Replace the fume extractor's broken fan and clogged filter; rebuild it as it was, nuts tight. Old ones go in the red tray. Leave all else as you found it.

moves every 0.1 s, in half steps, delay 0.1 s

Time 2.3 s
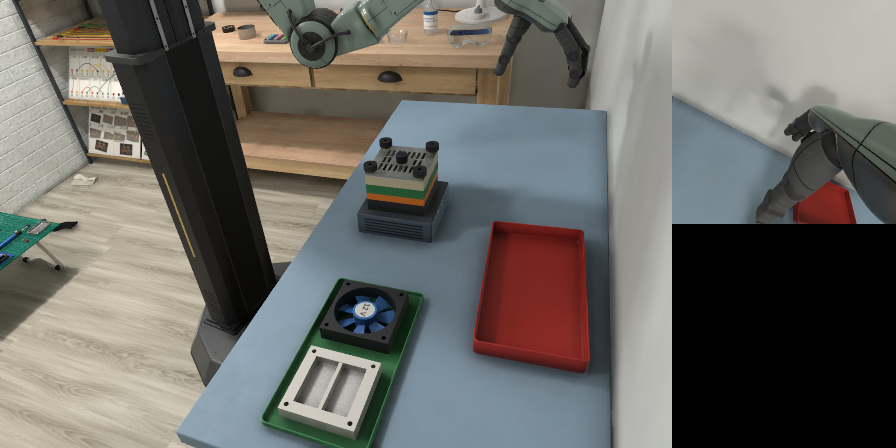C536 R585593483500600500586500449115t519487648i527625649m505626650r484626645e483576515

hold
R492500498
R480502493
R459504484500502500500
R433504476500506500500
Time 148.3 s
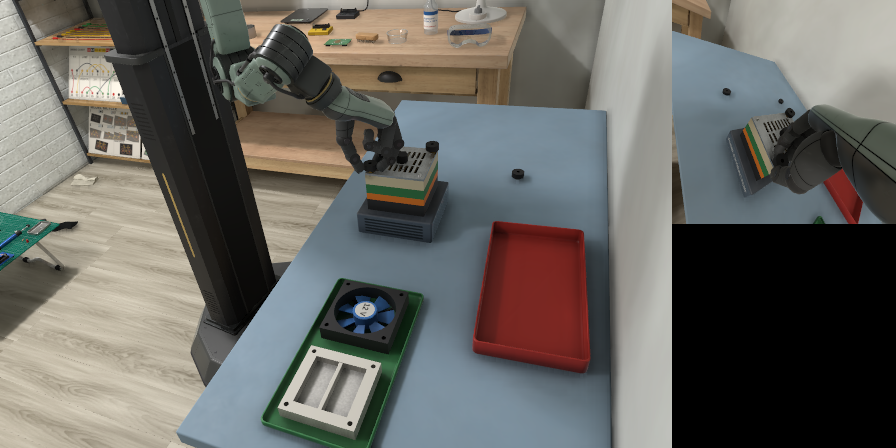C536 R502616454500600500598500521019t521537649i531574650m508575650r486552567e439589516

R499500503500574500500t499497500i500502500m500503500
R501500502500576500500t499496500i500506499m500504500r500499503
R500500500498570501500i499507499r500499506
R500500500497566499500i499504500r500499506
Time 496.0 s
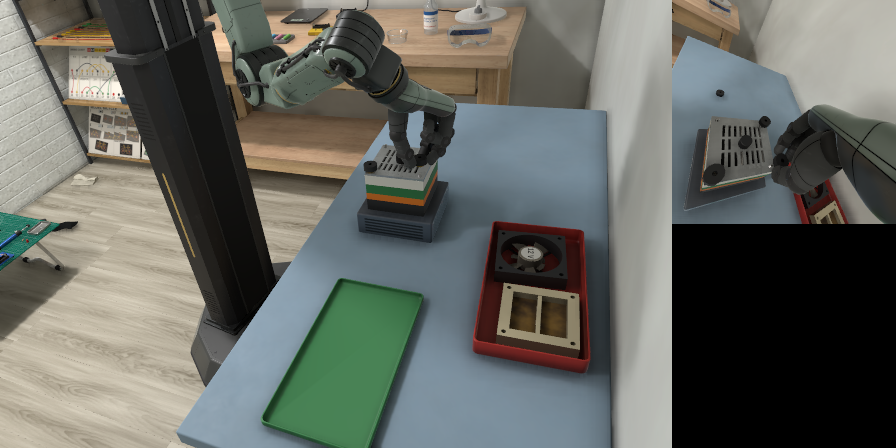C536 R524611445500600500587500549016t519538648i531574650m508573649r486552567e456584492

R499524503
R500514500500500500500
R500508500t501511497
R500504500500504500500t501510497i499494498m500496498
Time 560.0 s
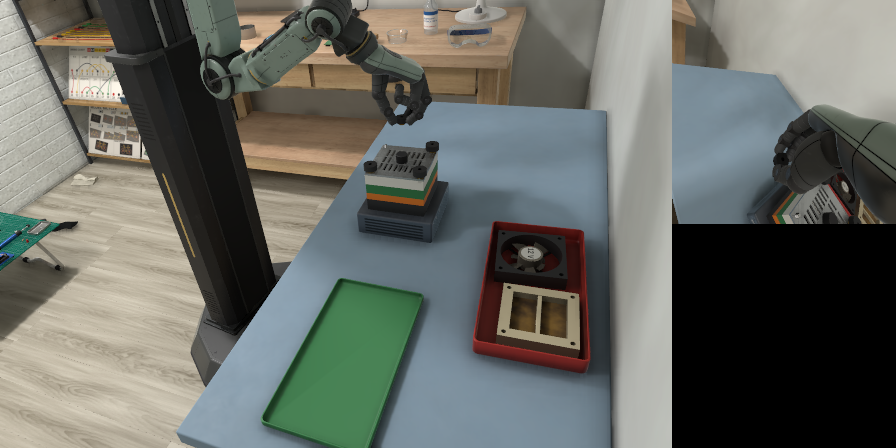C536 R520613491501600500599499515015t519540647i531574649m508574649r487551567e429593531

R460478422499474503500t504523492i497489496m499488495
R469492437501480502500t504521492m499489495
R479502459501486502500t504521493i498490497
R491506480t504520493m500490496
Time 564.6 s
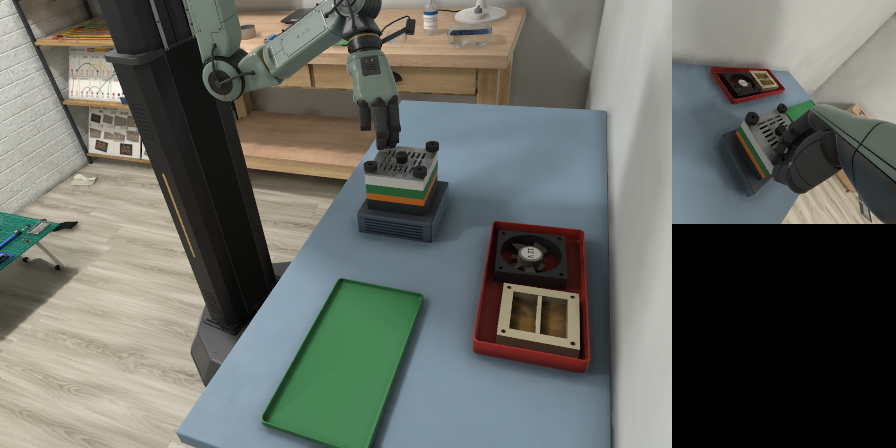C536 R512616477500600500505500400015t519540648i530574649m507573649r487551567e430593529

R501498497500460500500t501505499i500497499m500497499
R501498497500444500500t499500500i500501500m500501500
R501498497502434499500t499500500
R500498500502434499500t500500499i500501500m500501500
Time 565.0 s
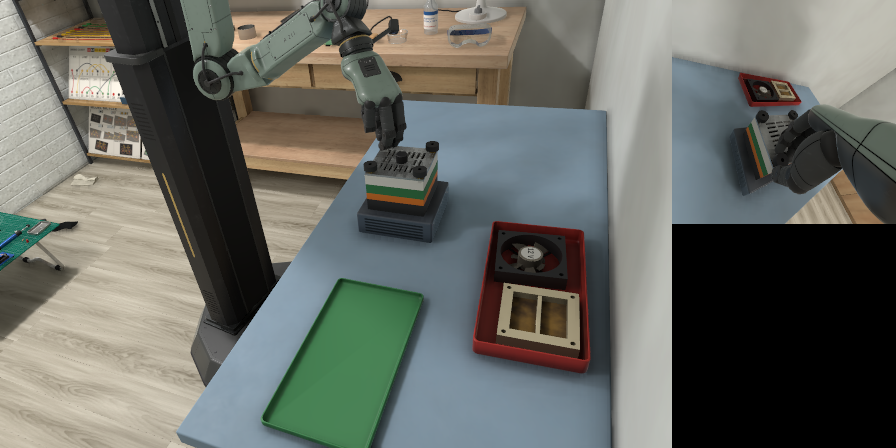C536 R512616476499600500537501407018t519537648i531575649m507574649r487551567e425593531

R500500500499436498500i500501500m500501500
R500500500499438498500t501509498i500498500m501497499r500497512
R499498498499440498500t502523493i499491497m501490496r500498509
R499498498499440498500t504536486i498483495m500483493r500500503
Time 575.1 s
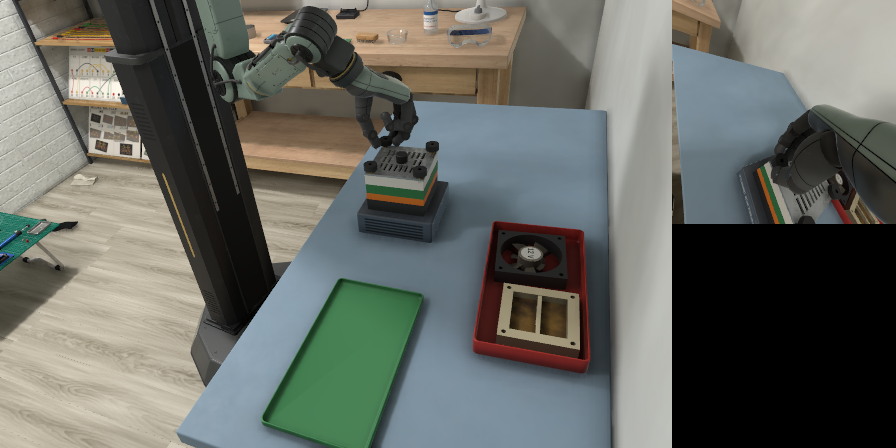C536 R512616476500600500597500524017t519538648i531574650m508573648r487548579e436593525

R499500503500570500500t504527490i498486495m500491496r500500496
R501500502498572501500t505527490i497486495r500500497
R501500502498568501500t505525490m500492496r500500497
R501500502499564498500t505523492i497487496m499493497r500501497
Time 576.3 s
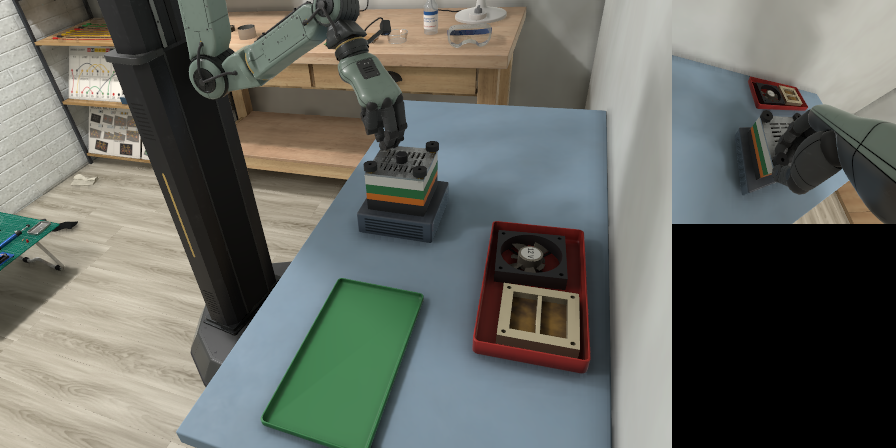C536 R512616476500600500535500406015t519539648i530575650m507572648r487552568e422593533

R503498501501548502500t499500500i500501500m500501500r500499501
R502500499501512502500t501500500r500499501
R502500499501474502500t501500500i499501500m500501500
R500498500500450500500t501500500i500501500
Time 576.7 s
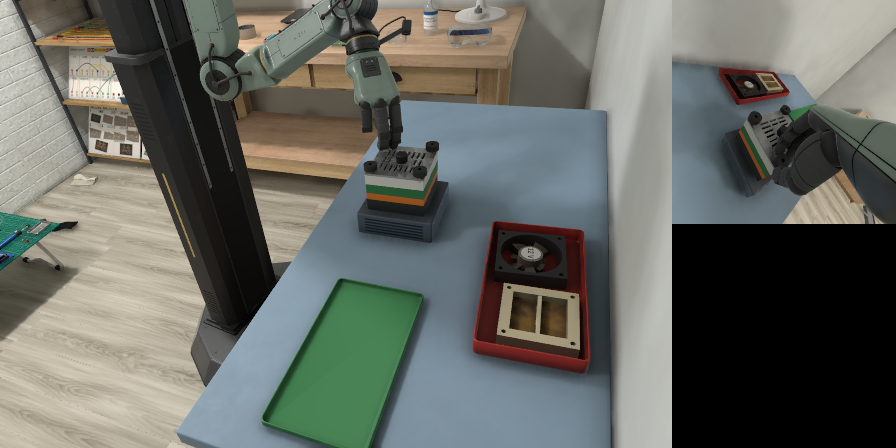C536 R512616476500600500515500401018t518537648i531576650m507574648r487550568e429593530

R500500500500436500500t501498500i500503500m500503500
R500500500500434500500t501497500m500503500
R499500498499438498500m500503500
R499500498499440498500t500499500r500500501
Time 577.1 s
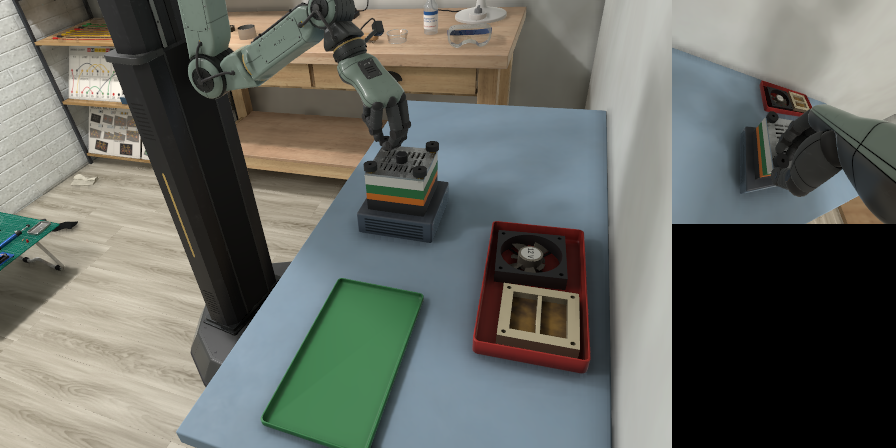C536 R512616476499600500558501419024t519534648i530579650m507577648r487550568e422593534

R498500501500440500500r500500502
R498500501502440499500t500499500m500501501r500499505
R499500498502440499500i500501500r500499506
R499500498500438500500m501502501r500499506
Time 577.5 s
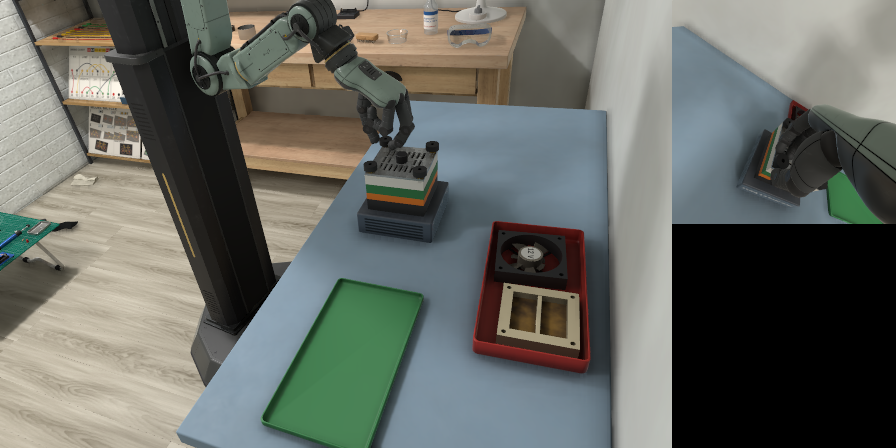C536 R512616476499600500588501453026t519534648i530579650m507579649r487549572e422593537

R499500498500436500500t500501501i500498501m501499501r500499506
R499500498502432499500t500503501i500496501m501496501
R500502500502430499500t500504500i500495500
R502500499501436502500t500505500i500495500m500495500
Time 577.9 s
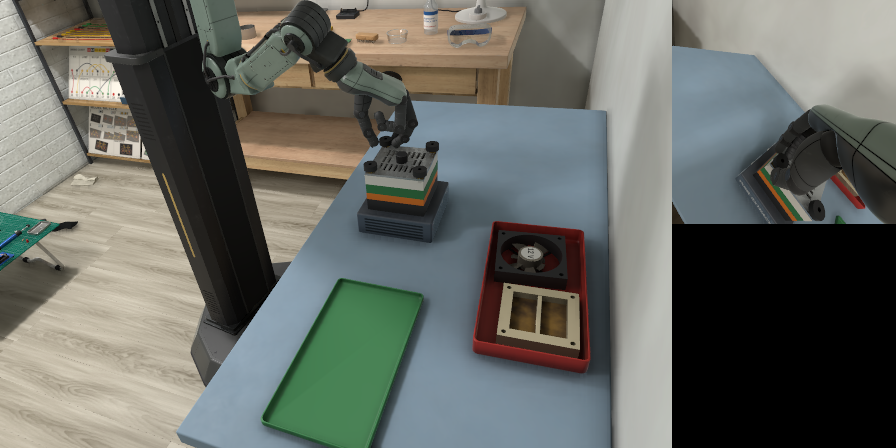C536 R512616476500600500600500502022t519535649i530577651m508577650r487548579e430593532

R501500497501450502500t500507498i500495498m500496498r500500499
R499500498501490502500t501516495i499491497m499493496r500500497
R498500501501534502500t502522493i498489496m499491496r500500496
R499500503501560502500t501517495i498491497m499495498r500500496
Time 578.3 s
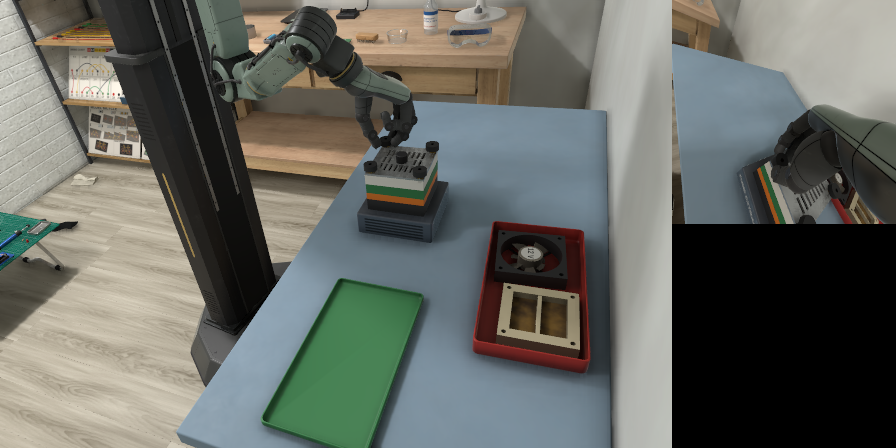C536 R512616476500600500597500523016t520538648i531574650m508572649r487548577e435593525

R501500502500570500500t501515496r500500497
R501500502500570500500t501516495i499490497m500495498r500500497
R501500502498566501500t502517495m500494498r500501497
R501500502498564501500r500501497
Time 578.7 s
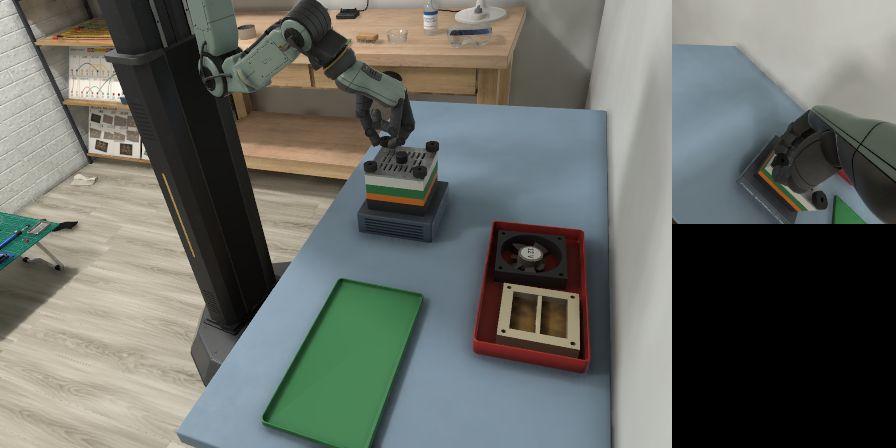C536 R512616476499600501596501472015t519539648i531573650m507572649r487548573e427593534

R500500500499562498500t503516495i498492497m500495498r500501497
R500500500499562498500t503514496i498493498r500501497
R501500502498562501500t502513496m500496499
R503500501498560501500r500501498
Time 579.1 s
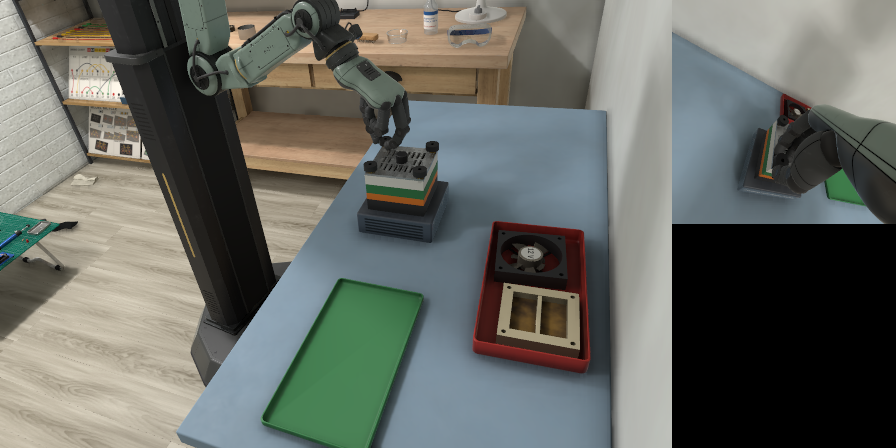C536 R512616476500600501573500431015t519539648i531574650m508572649r487550569e421592537

R502500499500562500500t502512497m500497499r500502499
R502500499500566500500
R503500501499566503500t502508498i499495499m500498499
R503500501499558503500t500503500i500499500m500499500r500499500
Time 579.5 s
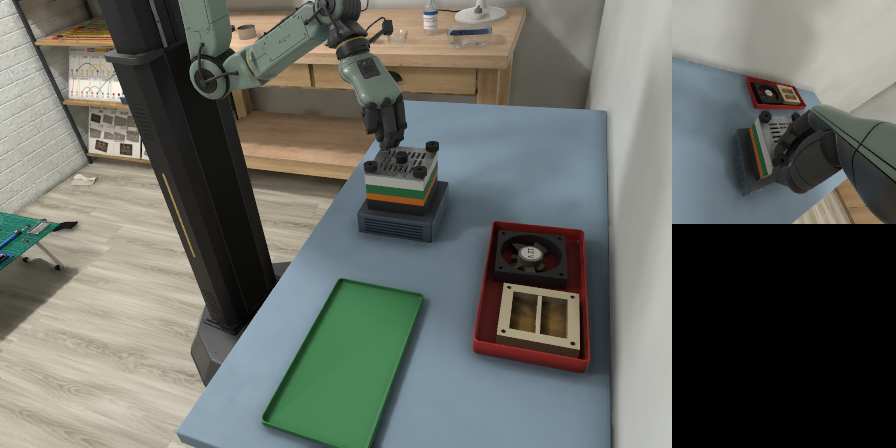C536 R512616476501600500532500405016t519538648i531573650m508573649r487552568e423593533

R500500500501540502500t500500499i500501500m500501500
R500500500501502502500t501500500
R500502500501468502500t501500500i500501500m500501500
R498500501500446500500t501500500i500501500m500501500
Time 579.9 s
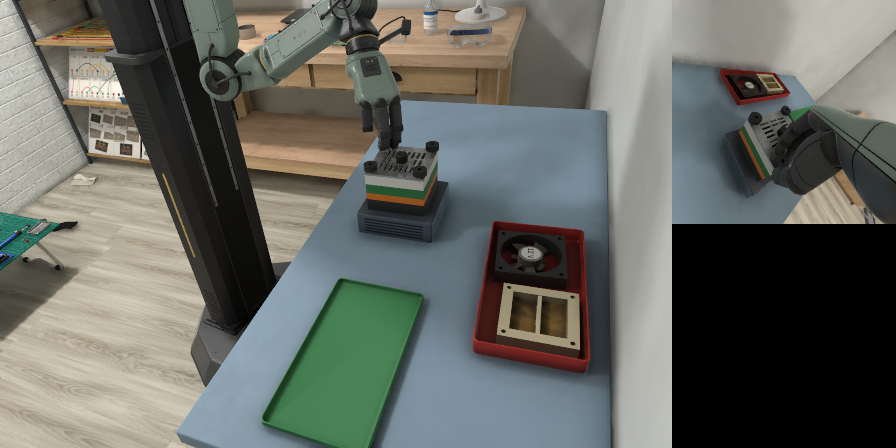C536 R512616476500600500517500401019t518536648i531575650m508574649r487551568e428593530

R498500501500434500500t500497500i500504500m500504500
R500500500500434500500t500495500i500505500m500506500r500499504
R500500500500438500500m501507500r500498507
R500500500502440499500t501499500m501503500r500497508
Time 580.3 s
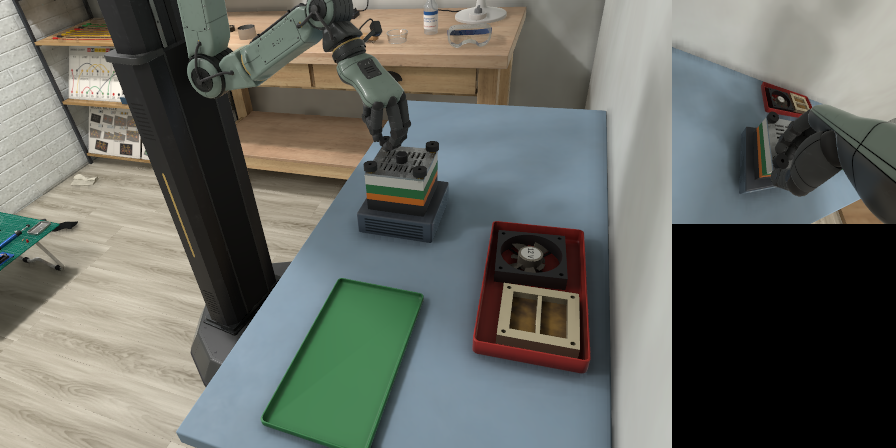C536 R512616476499600500560501420027t519532649i531579650m508579649r487550570e421593534

R499500498501440497500r500499507
R499500498499440498500
R497500499500440500500r500501503
R500500500502438499500
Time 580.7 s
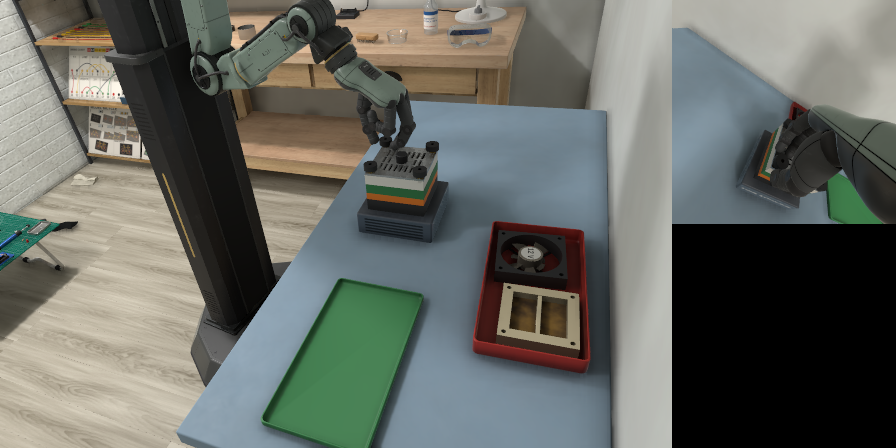C536 R512616476500600499590500455029t519532649i531580650m509581649r487548578e422593537

R500502500502434499500r500500501
R501500497500430500500
R499500498501430502500t500502500i500497500m500498501
R499500498501438502500t500505500i500494500m500496501
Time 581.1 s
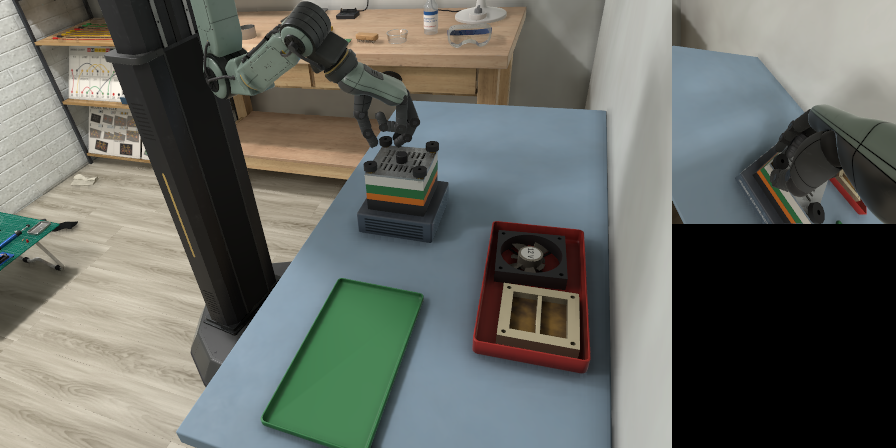C536 R512616476500600499600500505029t519532649i531580650m509581649r487549580e430593532

R499500498501452502500i500494500m500495500
R500500500501474502500t500504500m500494500
Rt501507498i499495498m499496498r500500499
Rt502518494i498490496m499492496r500500497
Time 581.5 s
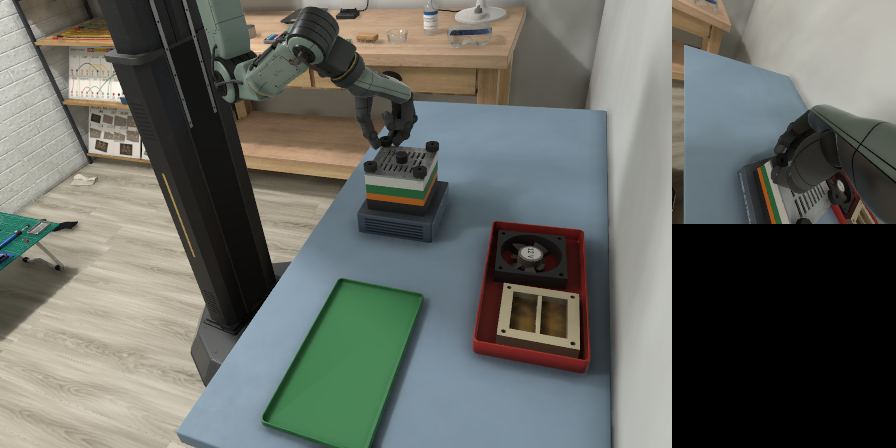C536 R512616476500600499594500534019t520536649i531575650m508575650r487549580e437593523

Rt501516495i498492497m499494497r500500496
R500500500501508502500t501516495i499492498r500500496
R500500500500526500500m500495498r500500497
R501500502500546500500t502515495r500500497
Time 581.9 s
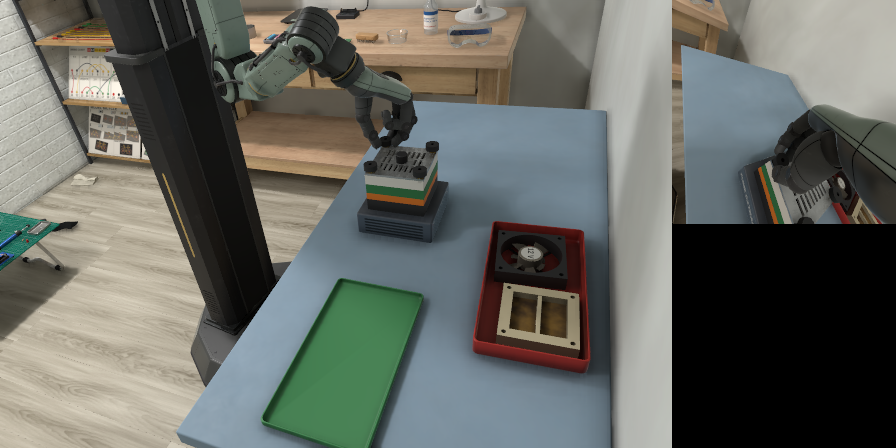C536 R512616476499600500596501529015t519539648i531573650m507573649r487549575e436593524

R501500502500562500500i498492497r500500497
R501500502500572500500t503516495i498491497r500501497
R501500502499570498500t503518494m500494498r500501497
R500500500497566499500t504519494i498490497r500501497
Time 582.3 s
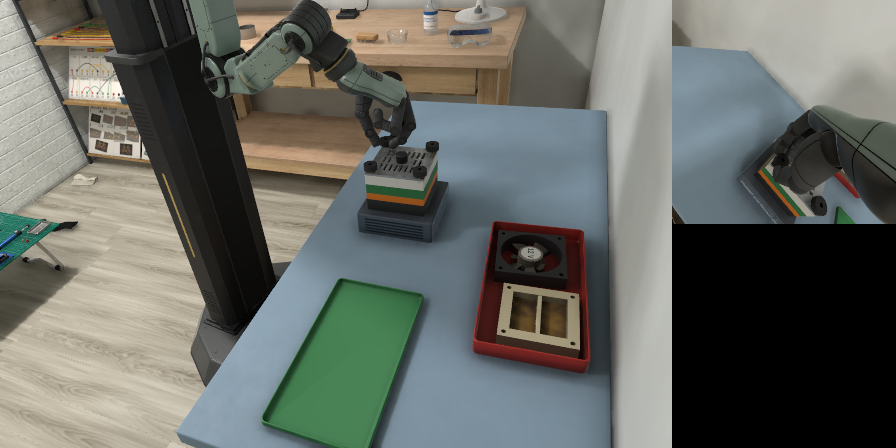C536 R512616476499600501598501482015t518539648i531573649m508573649r487549571e429593533

R500498500498562501500r500501497
R503500501498562501500t504518494
R503500501497560499500t504517494r499502499
R502500499499560498500
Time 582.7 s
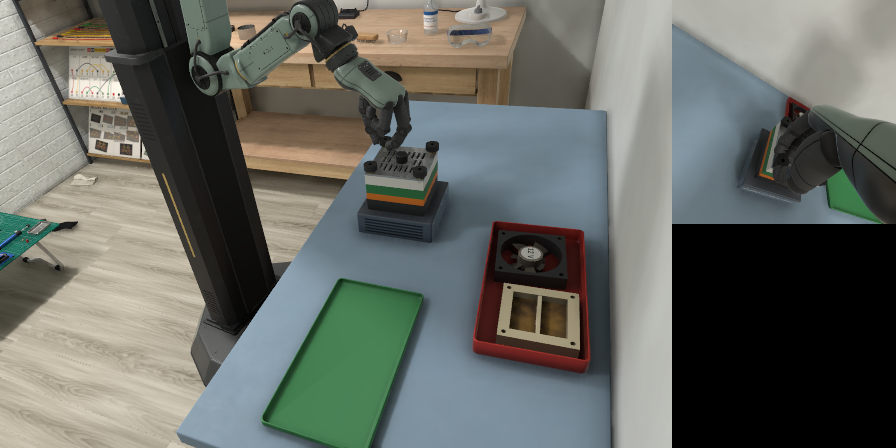C536 R512616476499600500579501438015t518539648i531573650m508573649r487551568e422592537

R502500499500560500500t504516495i498491497m500495498
R503500501501562502500
R503500501501566502500
R502500499498566501500t502510498i499495499m500497499
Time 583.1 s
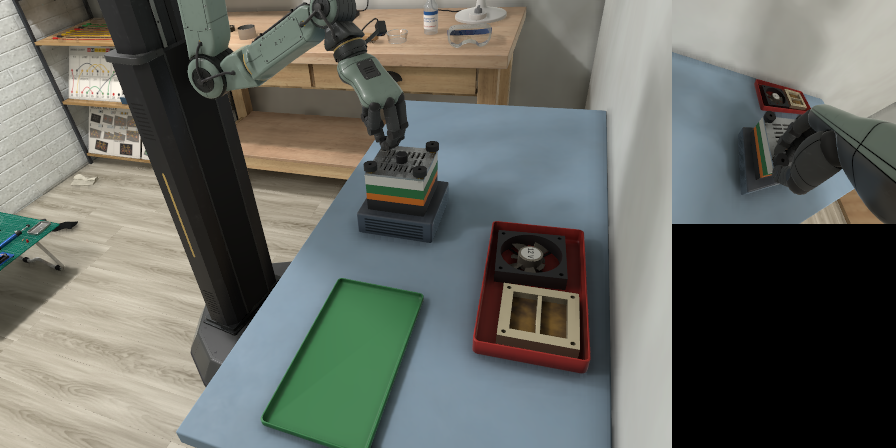C536 R512616476500600501542501409015t519539648i531573650m508573649r486552568e422593534

R502500499498556501500t500502500i500499500m500499500
R502500499501534502500t500500499i500501500m500501500
R500500500501496502500t501500500
R500500500501462502500t501500500i500501500m500501500
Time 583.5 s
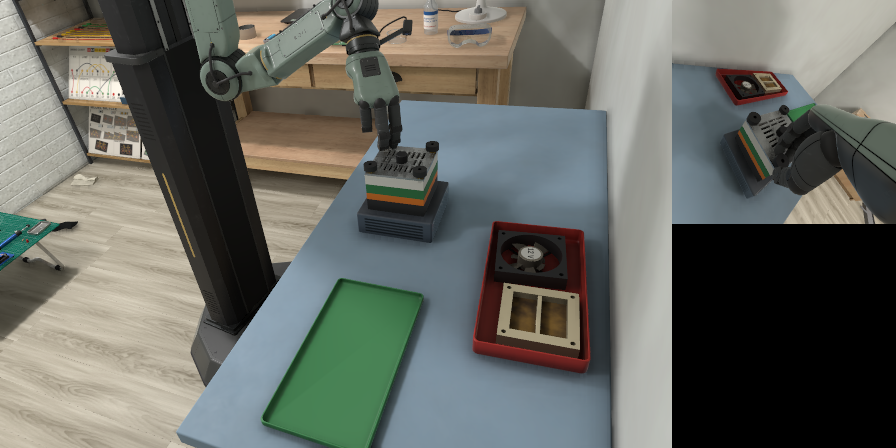C536 R512616476500600500511500401018t517537648i531574650m508574649r486552568e429593530

R498500501501442502500t501500500i500502500m500502500
R498500501500434500500t500497500i500504500m500504500
R500500500500434500500t500497499m500504500
R500500500502438499500
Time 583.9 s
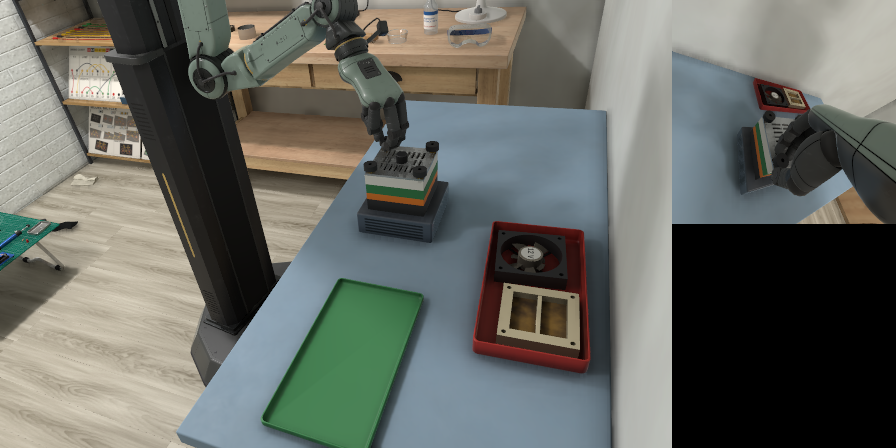C536 R512616476499600500552500415023t519534648i531577650m508577649r486552568e422593533

R499502498502440499500t501499500i500502500m500502500r500498505
R499500498499440498500i500502500r501497508
R500500500499440498500t501499501m500501501r501497508
R500500500502440499500r500499506
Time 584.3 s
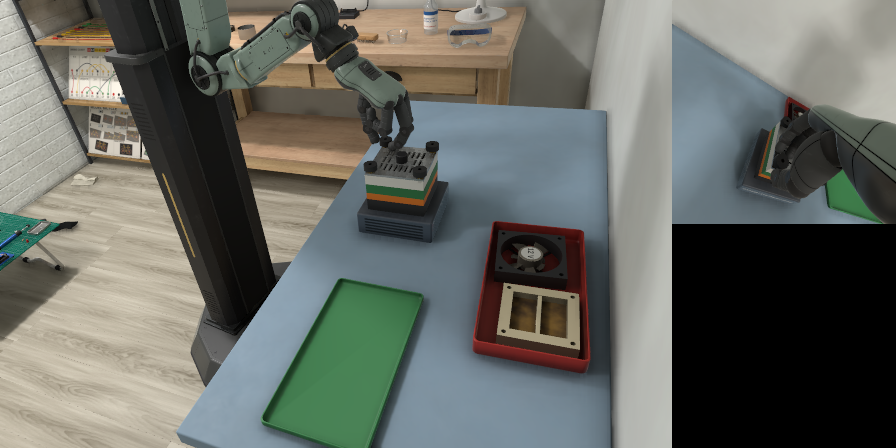C536 R512616476499600500585500447027t519533648i531579650m508580649r486549574e421592537

R499500498502438499500i500499500r500500505
R499500498500434500500t500503500i500495500m500496500r500500503
R499500498500430500500t500504500m500495500
R499500498501430502500t500504500i500495500m500495500
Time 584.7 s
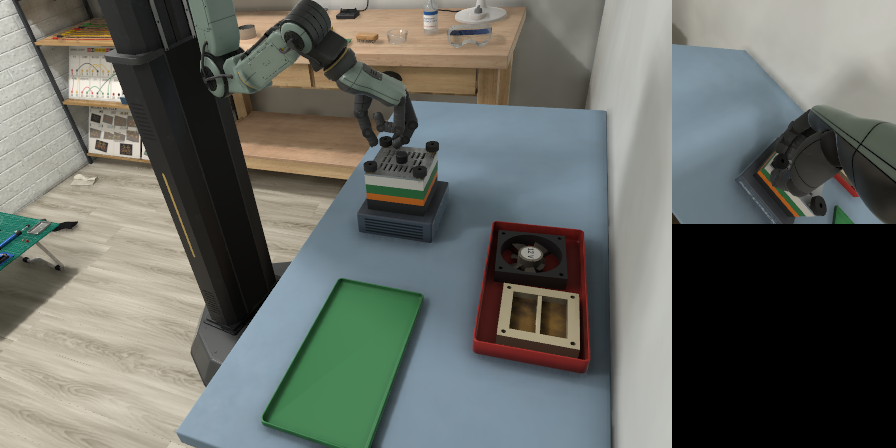C536 R512616476500600499600500494024t520534648i531577650m508578650r487549580e428593534

R499500498501438502500t500503500m500496500
R500500500503466501500t500503500i500499500
R500500500503510501500t500504499i499497499m500498499
R498500501501546502500t501516495i498491497m500493496r500500497
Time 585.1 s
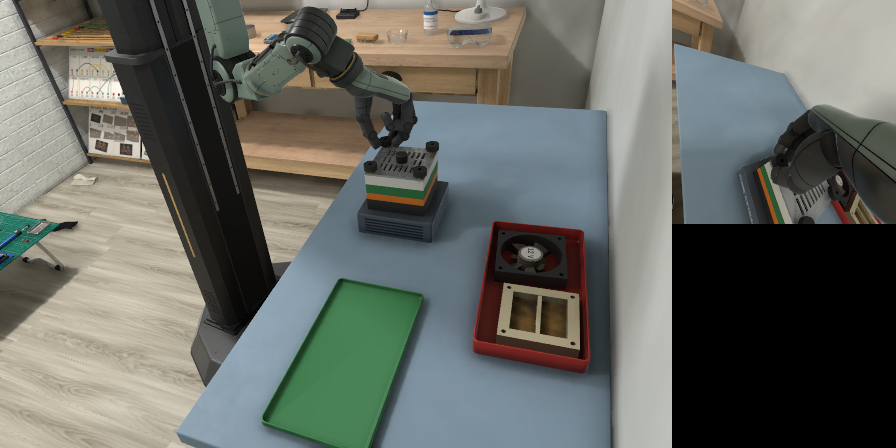C536 R512616476501600500596500527018t520536649i531575650m508573650r487549580e436593525

R499500503501564502500t502526491i498486495m500488494r500500496
R501500502500572500500t503522493i498488496m500490496
R501500502498570501500i498488496r500500497
R499500503498564501500t504519494i498490497m499491497r500500497
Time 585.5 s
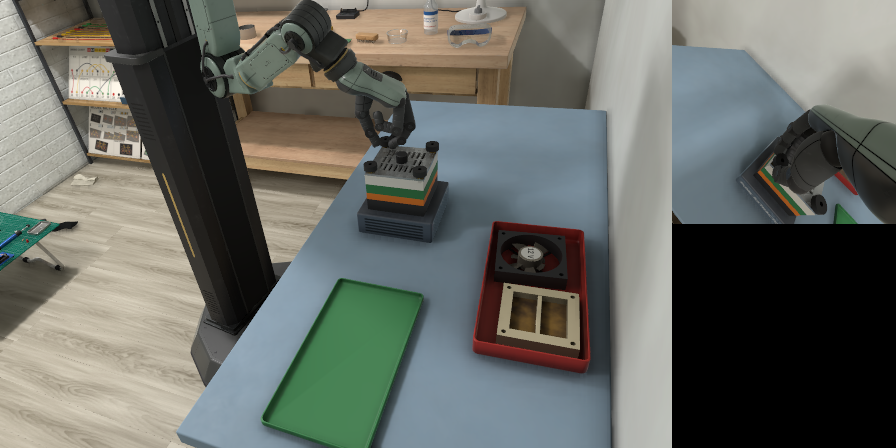C536 R512616476499600501598501479014t518539648i531573650m508572649r487549576e428593533

R501500502499562498500t504517494m499492497r500500497
R501500502499562498500t503515495i498491497m500493497r500501497
R501500502498562501500t503514496i498493498m500495498r500501497
R501500502498562501500t503513497r500501497
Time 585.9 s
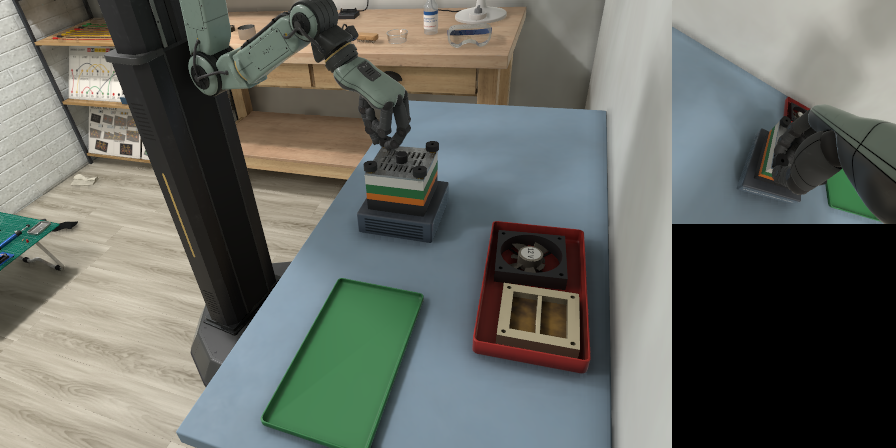C536 R512616476500600501578500437015t519538648i531573650m508572649r487549572e421592537

R501500502500560500500r500501497
R501500502500564500500t503512497m500495498
R503500501498568501500t503511497i499493498r500501498
R503500501499564503500t501506499i499496499m500498499r500501500
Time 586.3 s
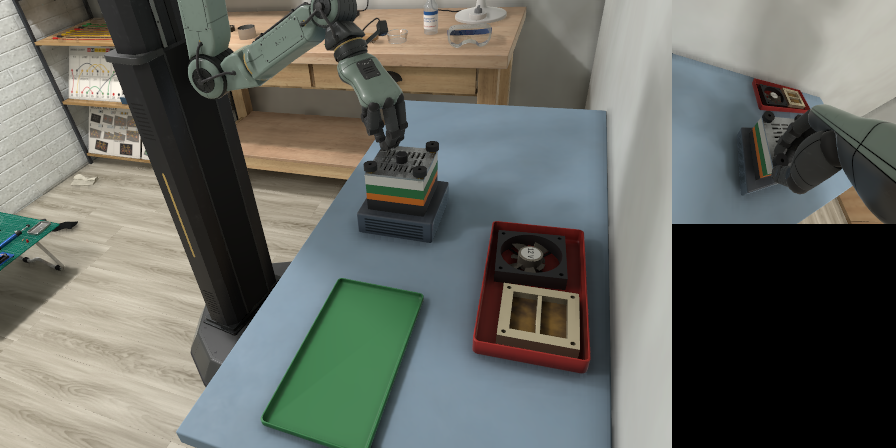C536 R512616476500600500540500408015t519538648i531573650m508572649r487550568e422593533

R503500501501554502500t499500500i499500500m499500500r500499501
Ri500501500m500501500
R501500502500488500500t501500500
R498500501500458500500t501499500i500501500m500501500
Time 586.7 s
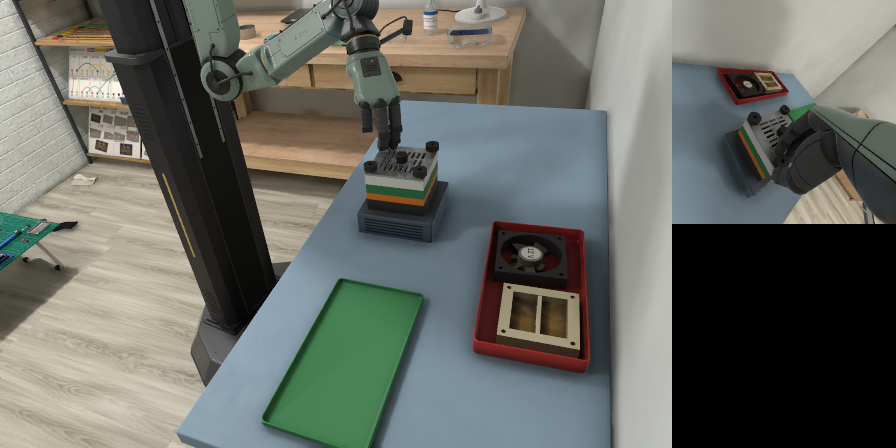C536 R512616476500600500512500401018t518536649i531574650m507573649r487550569e429593530

R500500500500440500500t501499500i500502500m500501500
R500500500500434500500t500495500i500506500m500506500r500500501
R500500500500436500500m501507500r500499505
R500500500499438498500t501497500m501506500r500499507
